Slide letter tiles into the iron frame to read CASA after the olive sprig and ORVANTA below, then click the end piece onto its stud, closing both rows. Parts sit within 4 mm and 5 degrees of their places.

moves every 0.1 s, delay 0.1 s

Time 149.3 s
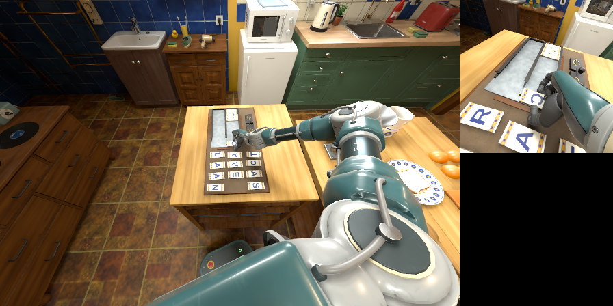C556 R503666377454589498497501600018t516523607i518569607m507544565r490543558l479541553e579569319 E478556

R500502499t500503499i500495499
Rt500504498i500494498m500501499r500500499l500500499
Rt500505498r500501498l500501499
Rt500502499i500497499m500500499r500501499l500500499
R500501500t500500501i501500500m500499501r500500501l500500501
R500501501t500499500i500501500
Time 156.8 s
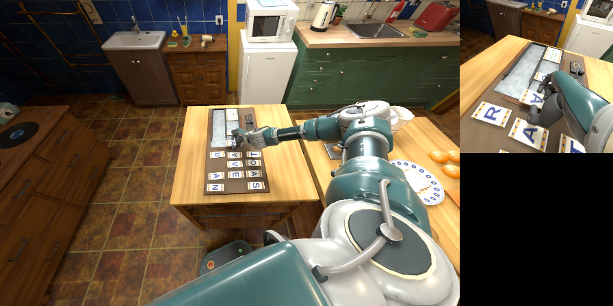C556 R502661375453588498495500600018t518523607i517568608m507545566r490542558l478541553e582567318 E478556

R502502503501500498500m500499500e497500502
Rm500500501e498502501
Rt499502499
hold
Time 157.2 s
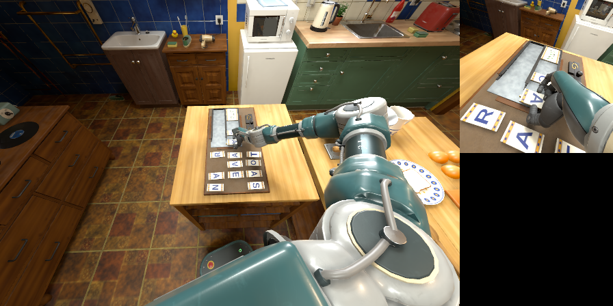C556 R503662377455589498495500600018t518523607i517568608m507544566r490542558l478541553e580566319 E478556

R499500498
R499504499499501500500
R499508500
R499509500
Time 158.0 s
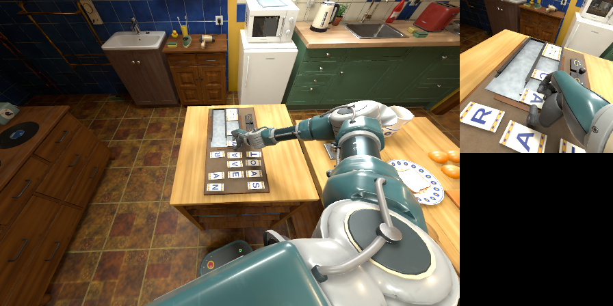C556 R503665377455589498496501600018t518523607i517568608m507544566r490542558l478541553e579569320 E478556

Rt500504498m500500498r500501499l500501499
R500502499500500500500i501495499
R500501500t500501500i500498500m500500501r500500499l501500500
R500501501t500499500i500501500r500499501l500499501
R499501502t499498500
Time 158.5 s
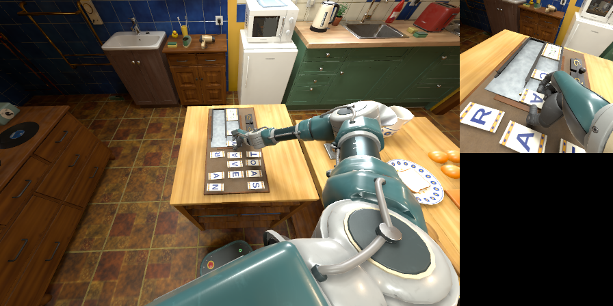C556 R503665377455589498496501600018t518523607i518568608m507544564r490542557l478542552e579569320 E478556

R499501502t499497500i499503500
R499499501502500500500t499497500i499503500
R500498500504500500500t498495500i499507500m500500501r500500501l501500501
R500498499505500500500t497496500m500499504r500500502l501499502
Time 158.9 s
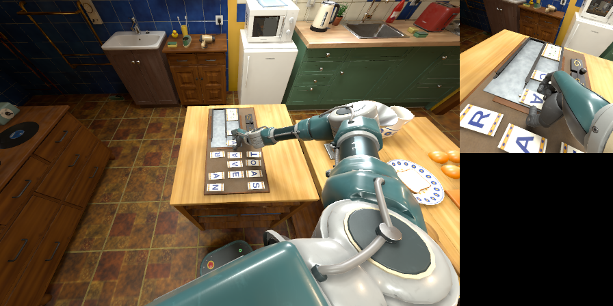C556 R503666378455589498496500600023t518520607i517571608m507545566r490541558l478541553e578569320 E478556

R499498499507500501500t498497500m500500505l501499504
R499498499508500501500i500501500m500500506r500500502l500499504
R500498500507500500500m500500504r500500502l500499504
R499498505506500500500t500500499m500499503r500500502l500500502
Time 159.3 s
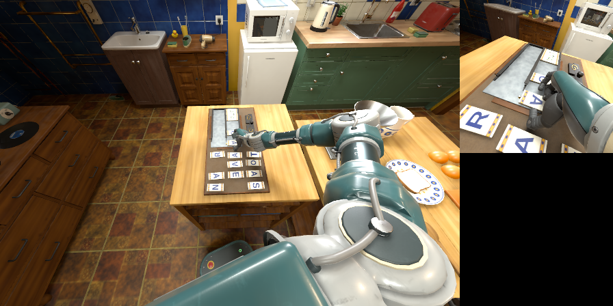C556 R503665379454589506496491600029t516516607i516576608m507544571r490541561l479539557e581574317 E478556

R498499511505500500500r500500502l501500502
R498499519504500500500t500501500r500500502
R498499525t500501500r500500502
R498500528r500500502e483502510
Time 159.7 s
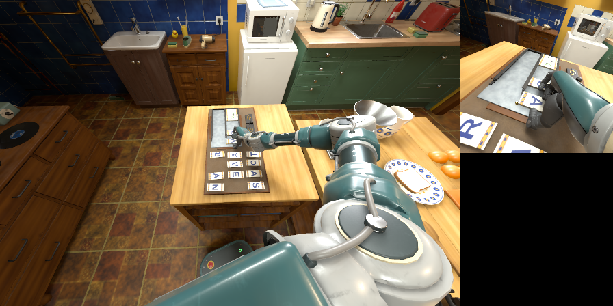C556 R503665384454588513496484599028t516517607i516576608m507543574r490541563l479539559e580577317 E478556

R498500527e483500510
R499499521500500500500r500499501
R499499513t498500500r500499501
R500495504
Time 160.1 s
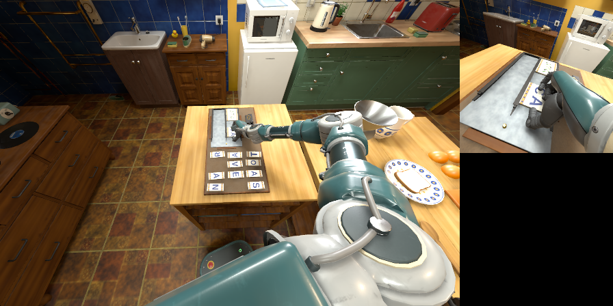C556 R502665395454588513496484599028t517517607i516576608m507543574r490541565l479539560e573576320 E478556

R501490495t498500499
R503485483500500502500
R506485472499499503500t501501500
R511489461498499504500
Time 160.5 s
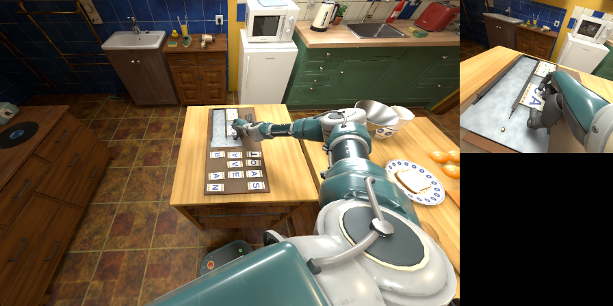C556 R503661394453587512496484599027t515517606i516576608m507543574r490540566l479539560e576574319 E478556

R514495454497499505500e532496478
R515498451497498506500e532499474
R515499450496498506500e530499473
R515500450496499504500e528496473
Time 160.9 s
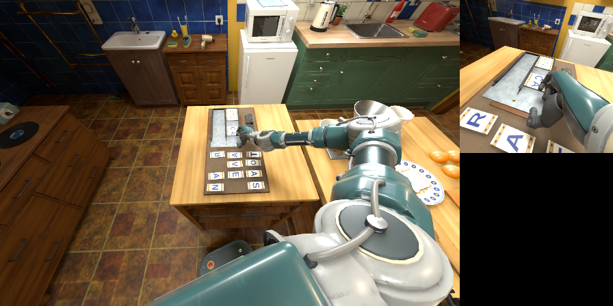C556 R508658376447584508496487599027t516518607i516576608m507543574r490540566l479539560e590572310 E478556

R515499450497499503500e525493475
R515500450497499501500
R515501450496499499500
R514501451496500498500
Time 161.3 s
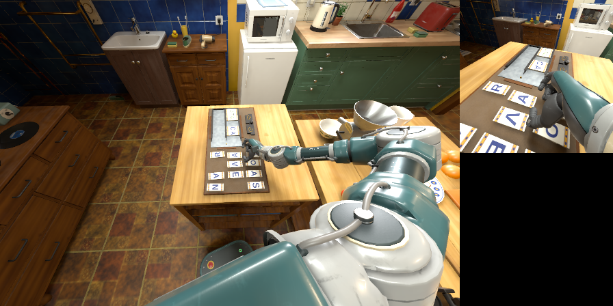C556 R514658357443582504495492600027t516518607i516576608m507543574r490540566l479539560e601569299 E478556

R514501451497500496500
R515502450497500495500
R515502451497499494500
R513503457497499494500
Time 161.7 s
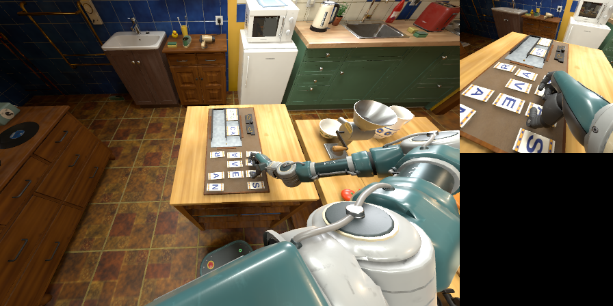C556 R522659333448585500495497600027t516518607i516576608m507543574r490540566l479539560e608564292 E478556

R510503465498500495500
R506505477
R503507488499500499500
R500505495
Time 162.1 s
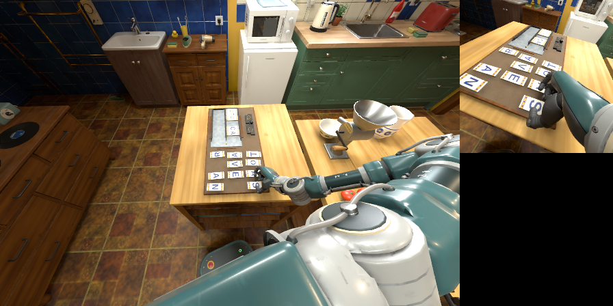C556 R527660318454589497495500600027t516518607i516576608m507543574r490540566l479539560e610561288 E478556

R499502498
R499500499
hold
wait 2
R499499500
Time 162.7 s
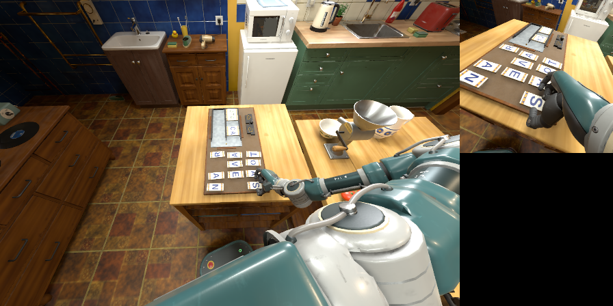C556 R528662317454589496495501600027t516518607i516576608m507543574r490540566l479539560e610562288 E478556

hold
R500500500
hold
hold
R499499499
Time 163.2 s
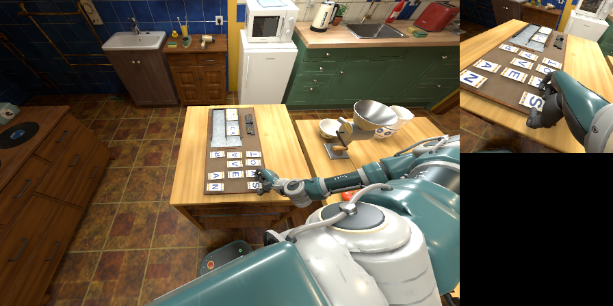C556 R528662317454589496495501600027t516518607i516576608m507543574r490540566l479539560e610562288 E478556

R499502499500499499500
R499508498
R499512498
R499512499
R499508499
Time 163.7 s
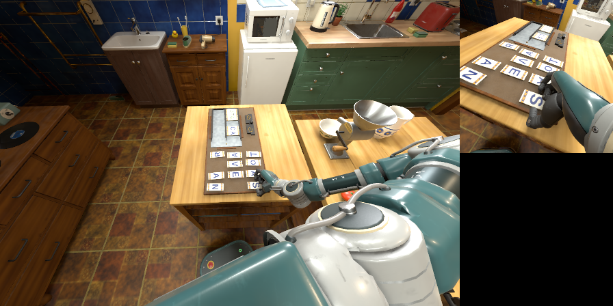C556 R528665317455589496494501600027t516518607i516576608m507543574r490540566l479539560e609564289 E478556

R499504499
R499502498500500499500
Ri499500500
hold
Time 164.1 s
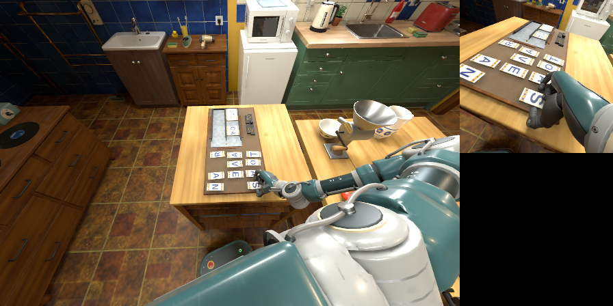C556 R528666317455589497494500600027t516518607i517576607m507543574r490540566l479539560e608566290 E478556

R499502499t500505500i500495500
hold
hold
Ri500495501
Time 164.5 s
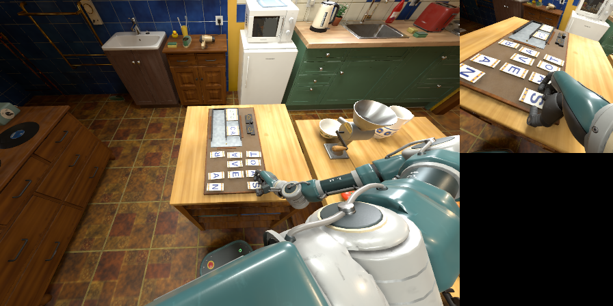C556 R528666317456590497494500600022t517521607i517574607m507543574r490540566l479539560e608566290 E478556

hold
Rt500499500i500495500
Rt500496500i501495500
Ri501495500
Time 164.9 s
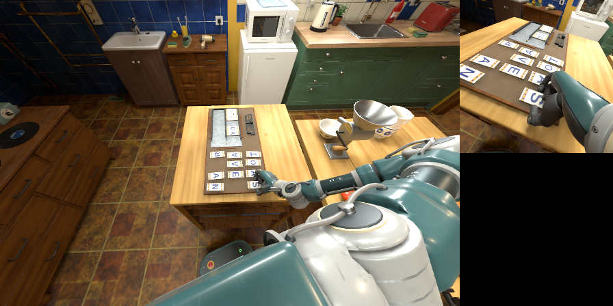C556 R528666318456590498494500600020t516522607i517571608m507543574r490540566l479539560e608566290 E478556

Ri501495500
Ri500495500
Rt500501500i499500500
Rt500504500i500498499m500500499r500500499l500500499
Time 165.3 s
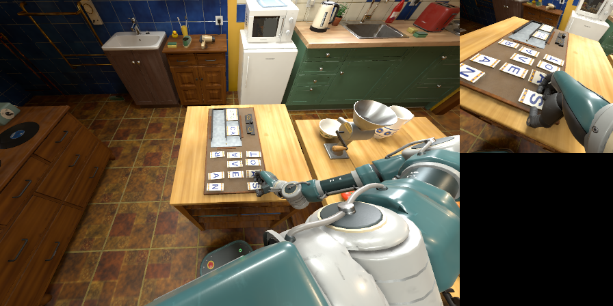C556 R528667317456590497494500600020t516519606i518566608m507543574r490540566l479539560e608566290 E478556

R499500498t500504499m500500497r500500497l500500497
R499496499t500504499i500496499
R499489501t500504499i500494498m500500497r500500497
R498480503500500501500t500504499i501493498m500500497r500500497l501501497
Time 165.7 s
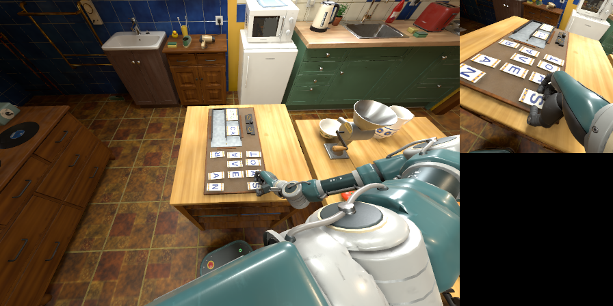C556 R528666317456590496494501600019t517522607i517567608m507543572r490540563l479539557e609565290 E478556

R494480512500500503500t500502499i501494498m500500497
R488488527500500505500m500500497r500501497
R483494540500500506500l500501498e492503514
R481497545499500507500m500501498e489507517
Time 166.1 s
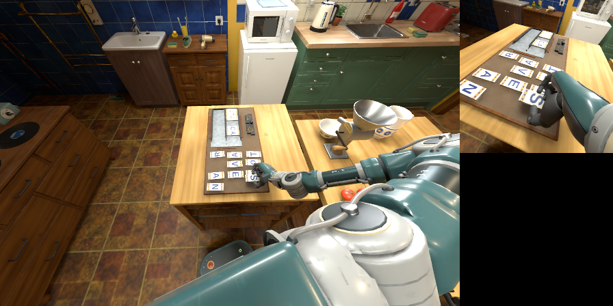C556 R525659323452588496494501600018t517522607i517567609m507543568r490540560l479540555e609562289 E478556

R480497547499500506500r500501499
R481499545500501504500t499503498i501493497m500501498
R480499545t499504498m500501498r499501498l500500499
R480500545501500499500i502492497m500501498l500501498
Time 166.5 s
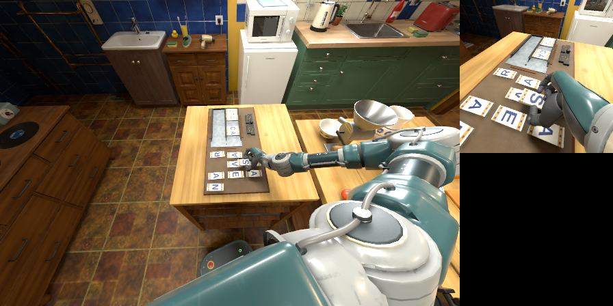C556 R515659346444583496494501600019t517522607i517567608m507544566r490541559l479541553e604566297 E478556

R480500545501500496500t499505498i502491496m500500498
R481501545500501493500t499506497r500501498e469498533
R482501542500501493500m500500499l500500499e467494533
R485500536501501493500r500501499e470494527
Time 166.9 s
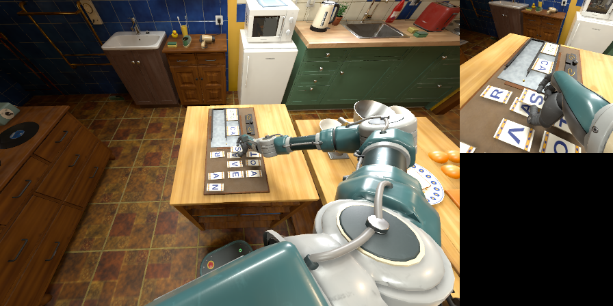C556 R507660366449586496495502600018t517523607i518568609m507545563r490542556l478542551e592569309 E478556

R489502525501501495500e477496519
R493503515501500497500e484499512
R497504506501500498500t500504497i501492496e491502506
R499501501t499502498i500494497e496502502
